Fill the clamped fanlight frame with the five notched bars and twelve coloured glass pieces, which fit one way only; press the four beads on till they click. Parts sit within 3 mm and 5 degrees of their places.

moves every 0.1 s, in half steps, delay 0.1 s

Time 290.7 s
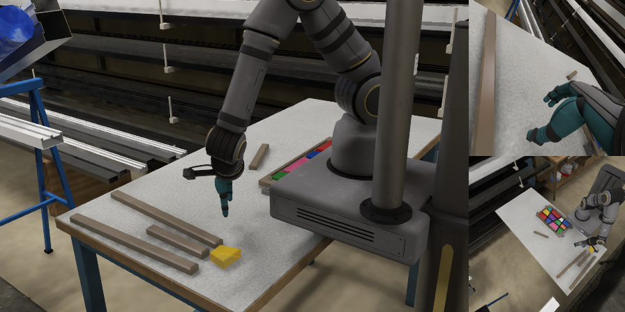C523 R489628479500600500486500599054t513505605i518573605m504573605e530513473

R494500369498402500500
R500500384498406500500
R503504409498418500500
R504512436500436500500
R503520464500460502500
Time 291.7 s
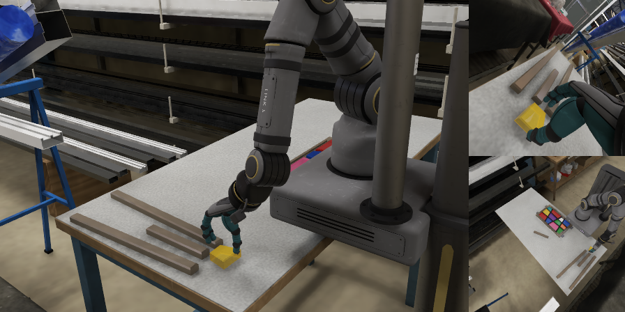C523 R489632453500600500422500563054t513505605i518573605m504573605e532514465

hold
hold
R501498504
hold
hold
R499498504
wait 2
R502508502500500502500
R502516502
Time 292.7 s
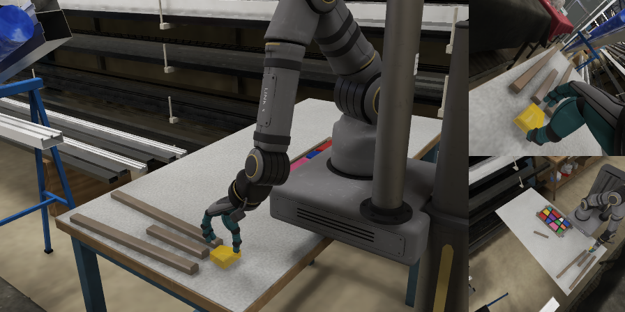C523 R489632453500600500422500563054t513505605i518573605m504573605e532514465

R502526502
R502528502
R502522502
R502514502
hold
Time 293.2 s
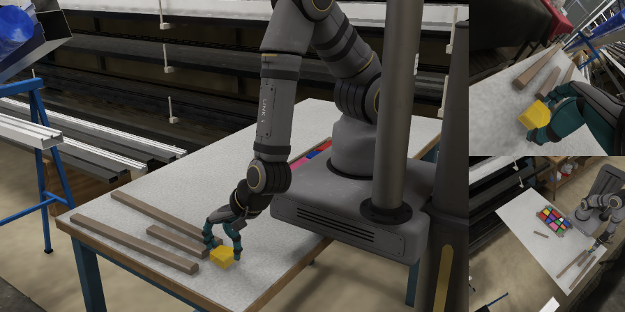C523 R489636453500600500422499563054t513505605i518573605m504573605e529517463

hold
R500500502
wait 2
Rt500505500i500495500m500495500
hold
Rt500505500i500495500m500495500
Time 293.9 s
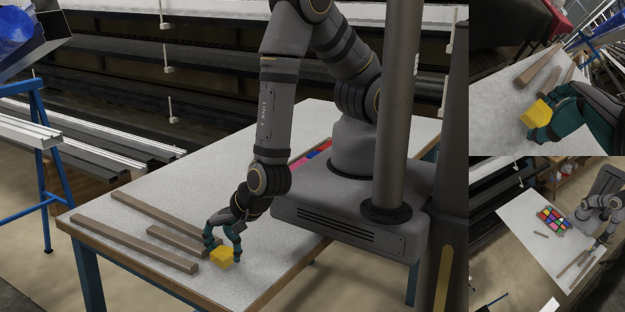C523 R489637453499600500422499563048t513509605i518569605m504569605e528518462

Rt500504500i500495500m500495500
Rt500504500i500495500m500495500
Rt500504500i500495500m500495500
Rt500502500i500499500m500499500
Rt500508499i499496499m500498499
Rt501514498i499493499m500497499
Rt501514498i500492499m500496499
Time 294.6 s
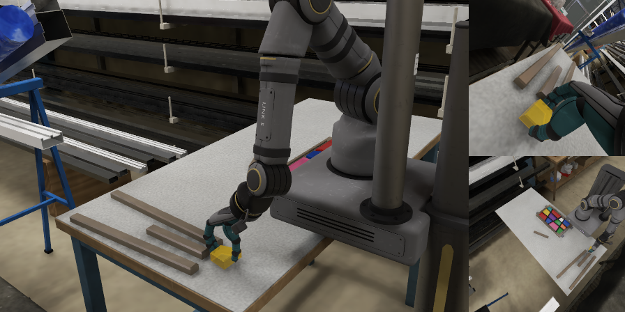C523 R489637453500600500422500563040t513512605i518565605m504565605e528518462

Rt501515498i500491499m500494499
Ri500490499
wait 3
R500484502
R500468502
R501448506498502500500
R504440511498510500500
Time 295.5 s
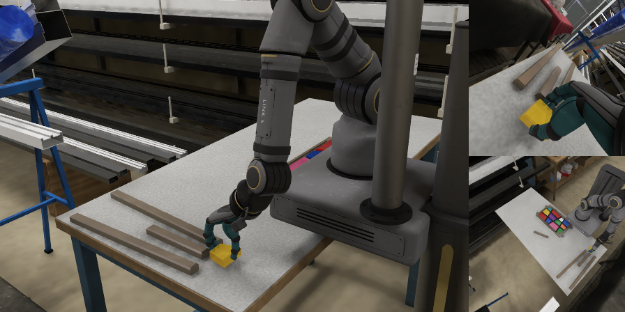C523 R489634453499600500423499563039t513512605i518564606m504565606e531515464

R504446523500530500500
R506462542500552500500
R506480564500576500500
R508492585500592498500
R510498606500602498500
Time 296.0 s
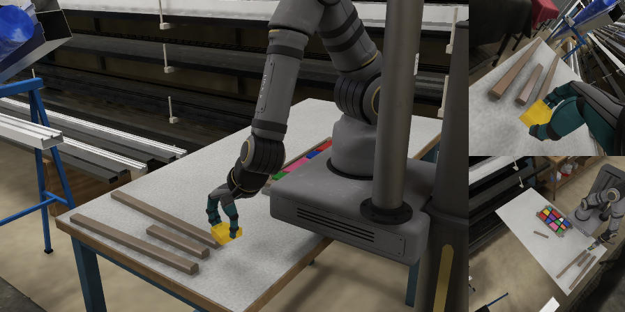C523 R490625461499600499447500585039t513512605i518564606m504565606e534511469

R514500621500606498500
R521500634500606500500
R530498644500606500500
R543498651500604500500
R553498650500602498500
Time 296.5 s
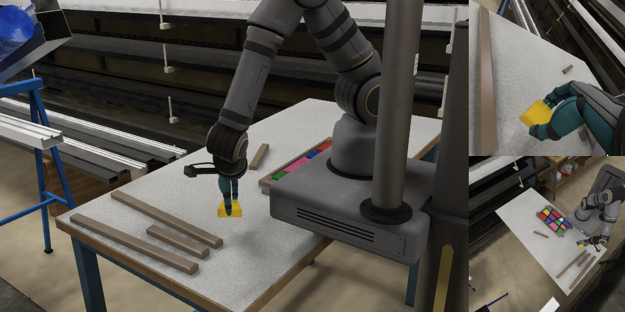C523 R494626485500600500516500599039t513512605i518564606m504565606e530512475

R564498646500598498500
R575498642500596498500
R586498638502594500500
R595500632502594500500
R605500622502594500500e509506573
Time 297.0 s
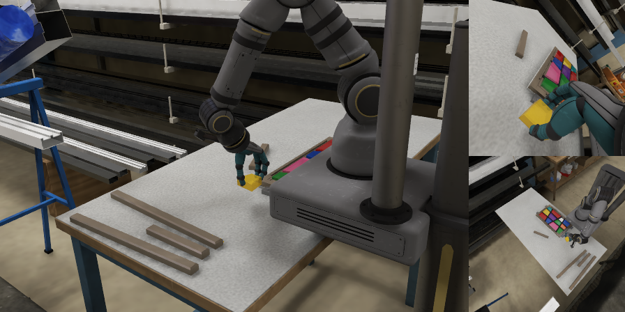C523 R508626517500600499579500562039t513512605i518564606m504565606e529512488

R615498613500596498500
R623498605500598498500
R626498597500600500500
R626500585500602500500
R621498572500600500500
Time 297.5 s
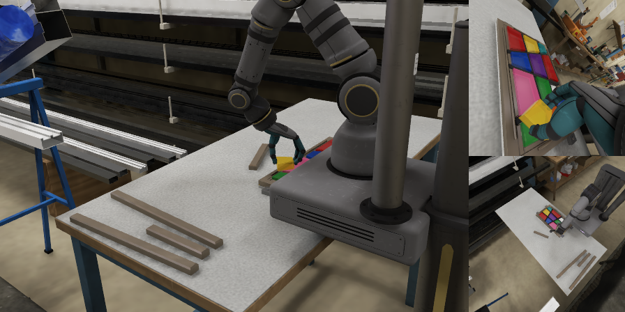C523 R532626541500600500600500493039t513512605i518564606m504565606e531514504

R602500554500586500500
R576500539500568500500
R545504523502542498500
R522506512502522498500t500515498
R507506503
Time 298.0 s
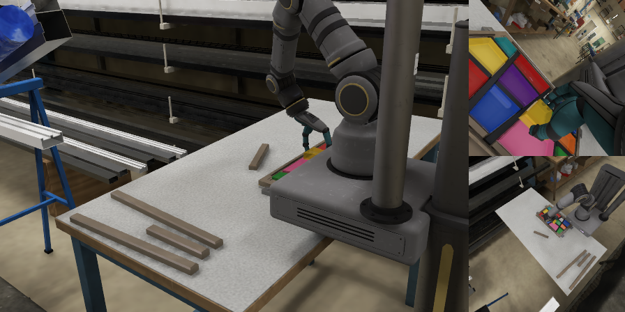C523 R553626553500600500577500437039t513512605i518564606m504565606e536519518

R502504502500502500500
R500500500
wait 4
R500500500
hold
hold
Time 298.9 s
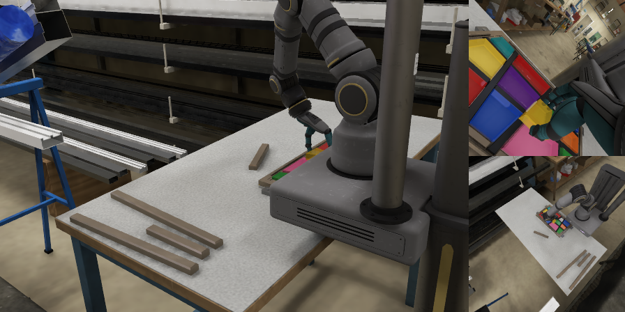C523 R554627553500600500576500435039t513512605i518564606m504565606e536519519

B496502500
B485506500
B470512500
R503496494 B458517500
B454518500
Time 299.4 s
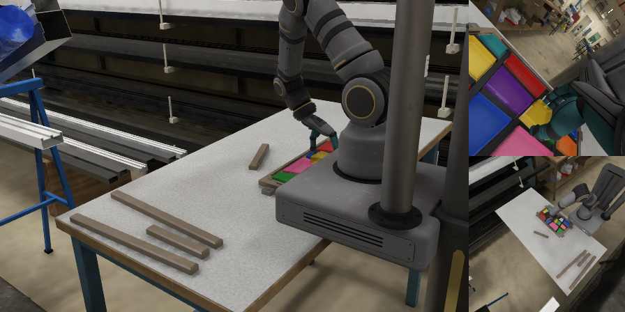C523 R557627546500600500576500435039t513512605i518564606m504565606e539519513

B459516500
B471511500
B487505500
hold
hold
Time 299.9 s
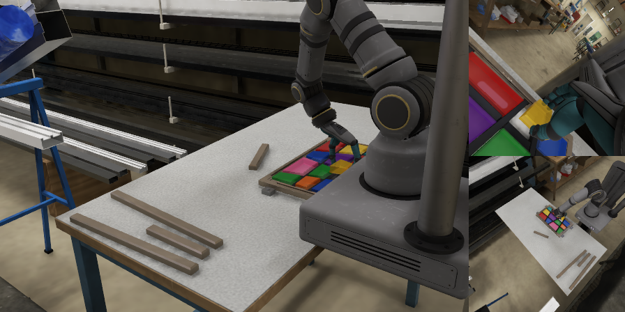C523 R566627531500600500576500435039t512512605i518564606m504565606e548519497

hold
hold
hold
hold
R502512502500500498500
R504524503
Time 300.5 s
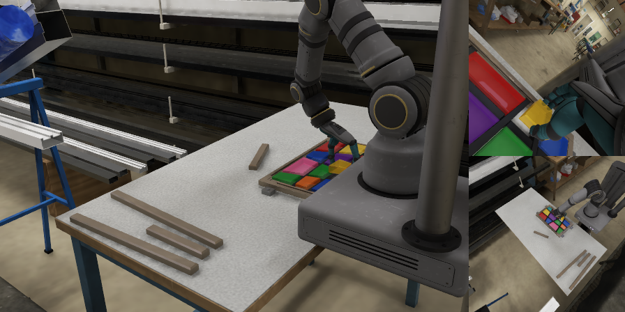C523 R565627531500600500576500435039t512512605i518564606m504565606e547519498

R504530503500502498500
R502526502
R500520500
R500516500
R500514500
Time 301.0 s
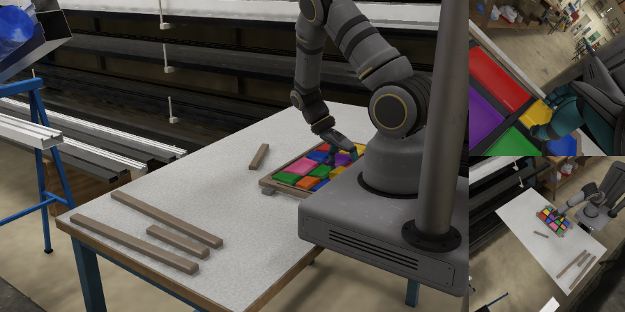C523 R566633532501600500576499434039t512512605i518564606m504565606e545523501

R500510500
hold
R500502500
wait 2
R500502500t501508499i500495499m500497499
Rt500501500i500500501m500499500
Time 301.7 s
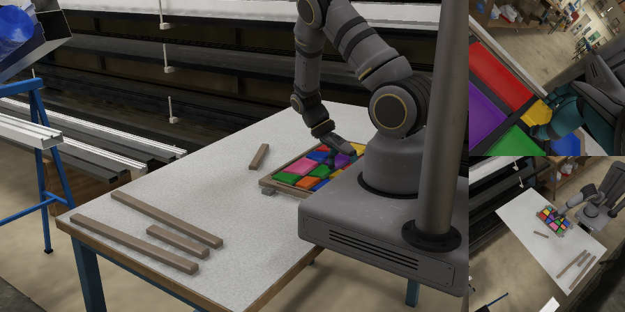C523 R566634532501600500576499434039t513512605i518564606m504565605e545524501

R500490500t500499500i500501500m500501500
R498476500500496500500t500499500i500502500m500502500
R489464496500486500500t500499500i500503500m500503500
R474460489500472500500t500497500i500504500m500504500
R451472479500448500500i500505500m500504500
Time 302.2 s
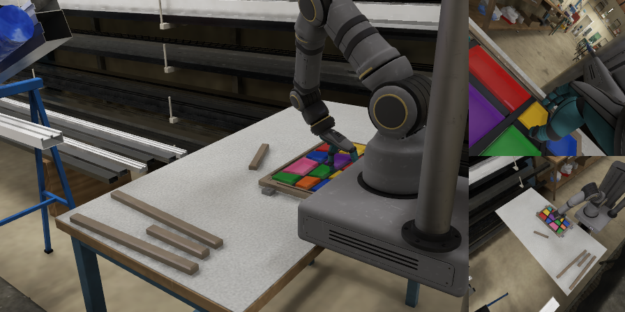C523 R565631532501600501577500437043t513510605i518566606m504567605e545522499

R429486468500426500500t500499500
R412496459500408500500i500501500
R403498455500398500500
R401500455500394500500
R401500455500392500500
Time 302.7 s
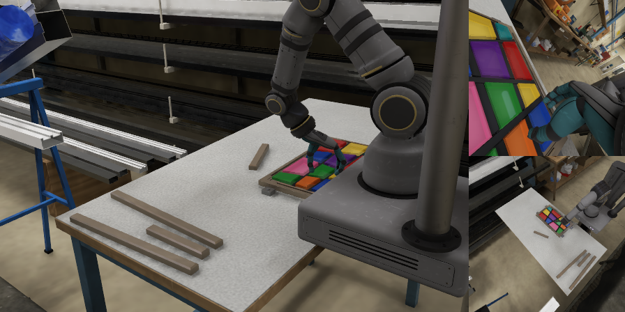C523 R550628525501600501599500485049t512508605i518570606m504571605e542516486

R401500455498392500500e496486444
R401500455498392500500
R399500454498392500500
R399500454500392502500
R399500454500394502500
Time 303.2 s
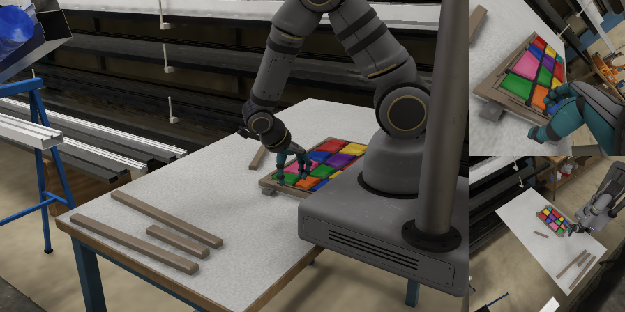C523 R529628515500600501578499562049t512508605i518570606m504571605e541513473

R401500455500394502500
R400500457500394500500
R400498457500392500500
R398498456500392500500
R398498456498392502500
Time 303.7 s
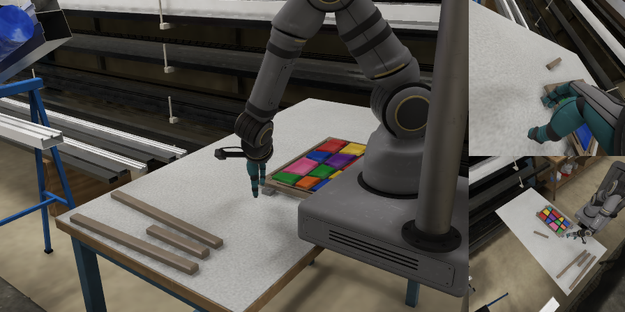C523 R505628504500600501501499600049t512508605i518570606m504571605e542512464

R398500456498394502500
R400500457498394502500
R400500457500392502500
R402500457498392500500e490510563
R400498459498392500500e493516600
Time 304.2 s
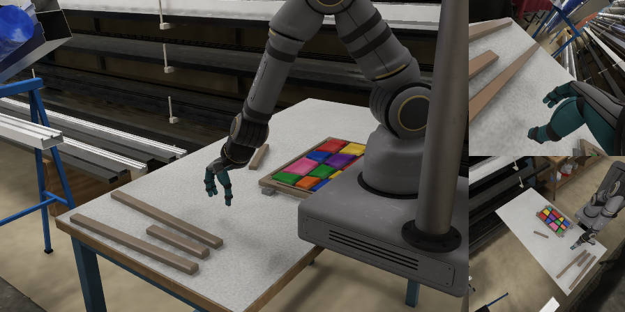C523 R485628494500600500434500575049t512508605i518570606m504571605e540513463

R398498458498394502500e494528627
R396496460498392502500e493546635
R396494460497394504500
R393492461497394504500
R395494462497394504500e457580563
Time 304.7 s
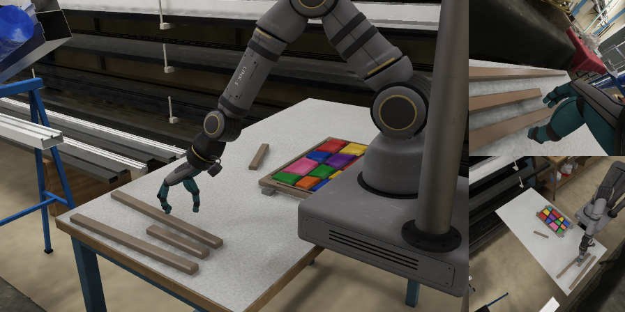C523 R464628484502600501400502504049t512508605i518570606m504571605e537519485

R397496462497394504500e437586521
R400498461495396503500e421594485
R413506465495410503500e423598467
R434514473498430502500e432596463
R461522482500456502500e455574471
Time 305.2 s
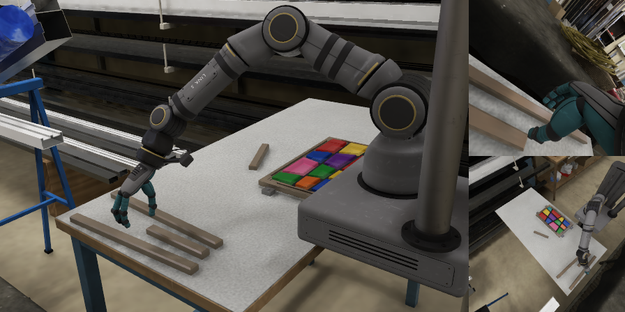C523 R442628475501600500426501433049t512508605i518570606m504571605e524538489

R481524492500478502500e475548481
R494518497500492502500
hold
R500502502
hold
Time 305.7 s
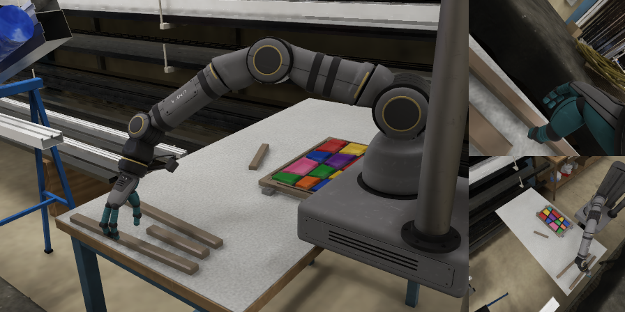C523 R437632472500600500441500419049t512508605i518570606m504571605e518548485

hold
R502500500t500502500m500497500
R502502500t500505500i500497500m500495500
R502512502m500495500
R503522505t500504500m500495500e495510493
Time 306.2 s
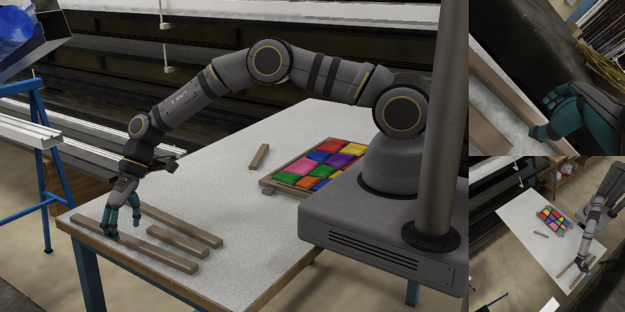C523 R437633472500600500441500419044t513511605i518569606m504567606e518549485

R503530505t500504500i500495500m500495500e492516490
R502530502t500504500i500494500m500495500e494516491
R502522500t500504500i500493500m500495500e493514493
R500510502t500504500i500492500m500494500e498506491
Rt500505500i500492500m499495500
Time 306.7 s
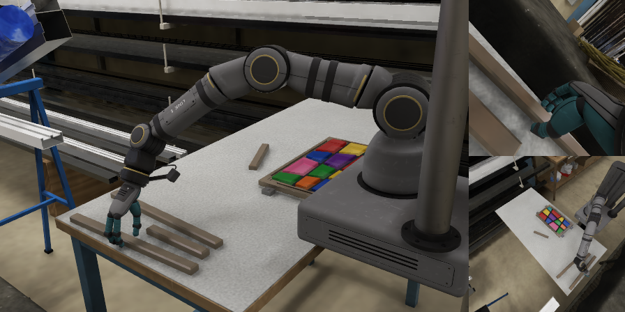C523 R437639473500600500441500419029t513517605i518560606m504558606e516552483

Rt500505500i500492500m499494500
Rt500505499i500492499m500494499
Rt500503500i500498499m500494500
Rt500506498i499495498m500499499
Rt501512497i499492497m500498498
Rt501516496i499489497m500497498
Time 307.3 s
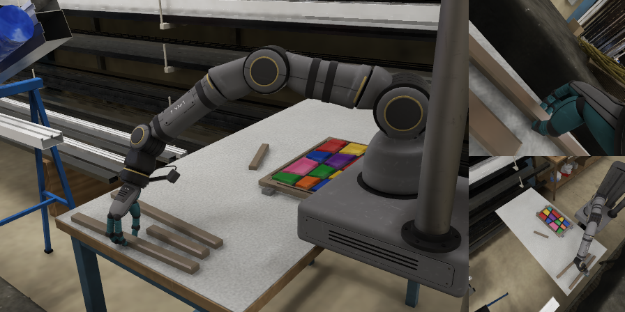C523 R437639473500600500441500419019t513521604i518553605m503554605e516552483

hold
R502498500
Rm501496498
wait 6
R502484500
R504468503
R503446505500502502500
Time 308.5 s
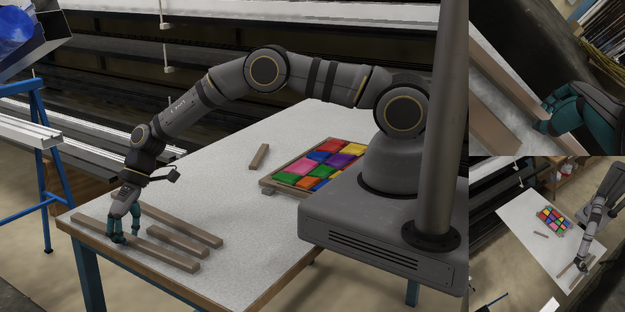C523 R437638473500600500441500419019t512521605i517553606m504554605e516552483

R508436510500504502500
R523440529500510500500
R543456551500516500500
R569474578500526500500
R590488596500532500500e560430546
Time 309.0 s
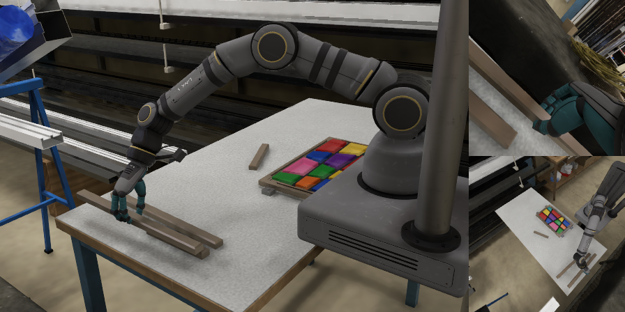C523 R441627478499600500436500423019t512521605i518553606m504554605e520541484

R606494608500536498500e570434552
R614498607500538498500
R621498604498540498500
R624500599498540500500
R629498594500540500500
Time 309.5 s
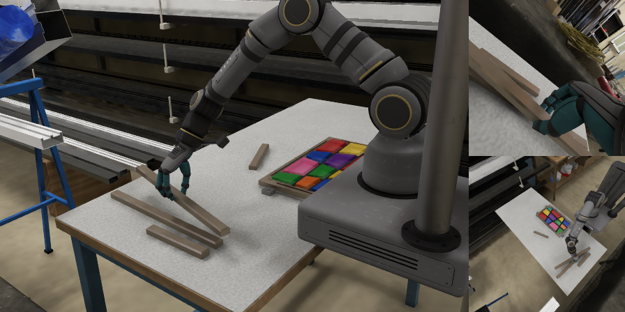C523 R464626500499600500417500444019t512521605i518553606m504554605e535527494

R632498588500540498500
R635498583500540498500t503515496m499497499
R638500577498540498500e577468513
R641500572498542498500e578470509
R642500566500542498500
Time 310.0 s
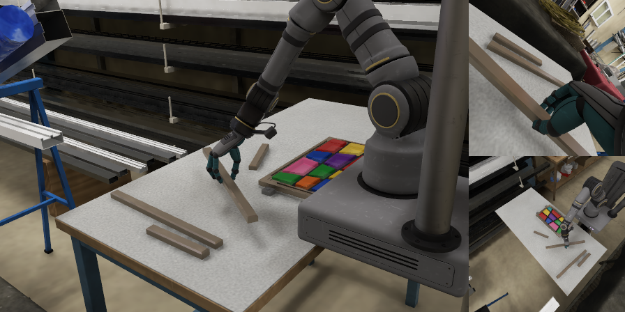C523 R493626519499600500404499472019t513521605i517553606m503554605e552517498

R645498560500542500500
R646500554500542500500
R650500549498544500500
R650500545500546498500
R651500539500546498500
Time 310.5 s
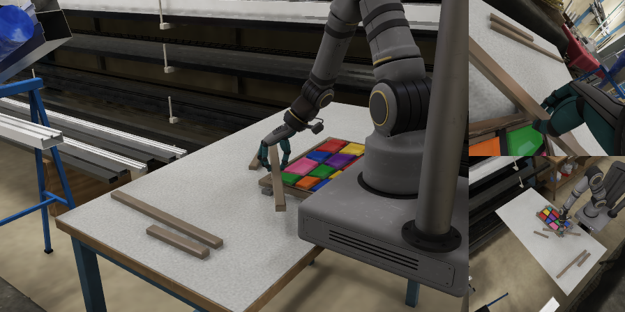C523 R525626531499600500400499504019t513521605i517553606m503554605e567512498

R653498533500546498500
R654498527498548500500
R655500521498550500500
R652500515498550498500
R647500509500550498500t501515496
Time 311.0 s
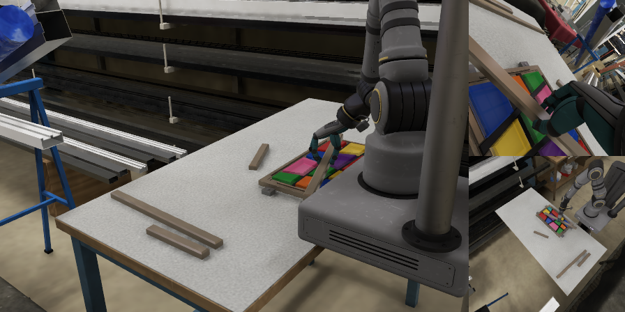C523 R558626537499600500408499539019t513521605i517553606m503554605e577510495

R625502505500544498500
R597508502500536498500
R561514501500522498500
R530516502
R510512500500504500500
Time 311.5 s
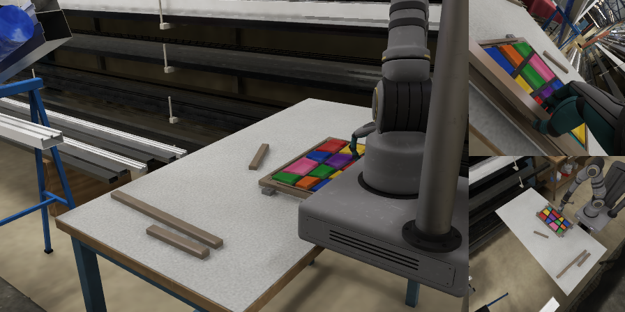C523 R581628538500600500422500562019t513521604i517553606m503554605e584510495

hold
hold
hold
hold
hold
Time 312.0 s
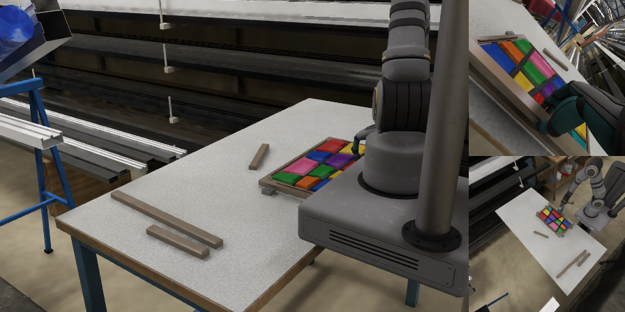C523 R582629538500600500423499563019t513521604i517553606m503554605e585511497

R498500502
R496500501
hold
hold
hold
